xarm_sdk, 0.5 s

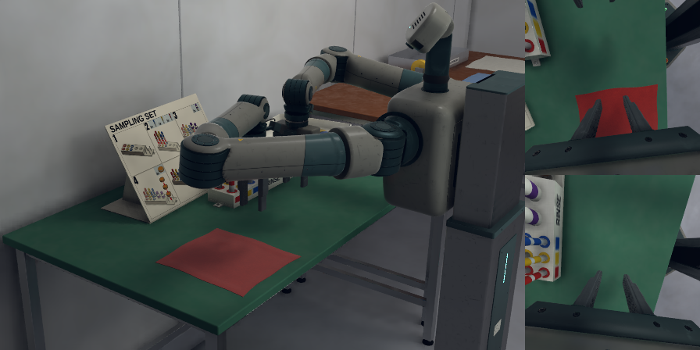R 417 84 112, 0 0 -100, -100 -4 0, 49. L 410 290 113, 0 0 -100, -100 -3 0, 49. Base. Camera -695 1713 899, 56 -74 -36, -80 -60 1
right.set_servo_cartesian([416.9, 84.2, 111.9, 180.0, 0.3, -87.8])
right.set_gripper_position(323)
left.set_servo_cartesian([409.9, 290.0, 112.7, 179.7, -0.3, -88.5])
left.set_gripper_position(328)
base.move(0.0, 0.0, 0.0)

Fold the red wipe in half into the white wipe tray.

right.set_servo_cartesian([417.8, 83.7, 111.7, 179.9, 0.1, -88.3])
left.set_servo_cartesian([410.4, 290.1, 112.4, 179.7, -0.3, -88.5])
base.move(-16.6, 132.7, 0.1)
